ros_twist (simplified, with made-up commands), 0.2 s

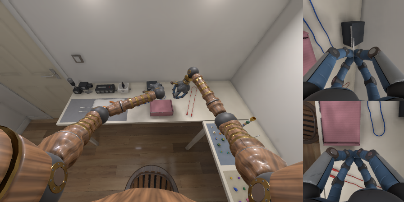R 786 -170 149, -7 30 -95, 77 -59 -24, 9, tips 0 -14 178, 10 -1 178, 0 14 177, -10 -1 178. L 848 26 172, 76 14 -63, 32 78 54, 3, tips 0 12 177, 11 0 176, -1 -11 176, -13 1 175. Base. Camera 115 5 944, 60 5 -80, 8 -100 0

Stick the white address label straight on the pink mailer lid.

right_twist: {linear: {x: -0.002, y: -0.001, z: 0.001}, angular: {x: 0.00, y: 0.00, z: 0.00}}
right_gripper: {position: 0.005}
right_thumb: {thumb_x: 0.000, thumb_y: 0.000, thumb_z: 0.000}
right_index: {index_x: 0.000, index_y: 0.000, index_z: 0.000}
right_middle: {middle_x: 0.000, middle_y: 0.000, middle_z: 0.000}
right_ring: {ring_x: 0.000, ring_y: 0.000, ring_z: 0.000}
left_twist: {linear: {x: -0.203, y: -0.098, z: 0.006}, angular: {x: -0.01, y: -0.07, z: -0.11}}
left_gripper: {position: 0.000}
left_thumb: {thumb_x: 0.000, thumb_y: 0.000, thumb_z: 0.000}
left_index: {index_x: 0.000, index_y: 0.000, index_z: 0.000}
left_middle: {middle_x: 0.007, middle_y: 0.003, middle_z: -0.003}
left_ring: {ring_x: 0.000, ring_y: 0.000, ring_z: 0.000}
cmd_vel: {linear: {x: 0.000, y: 0.000}, angular: {z: 0.00}}
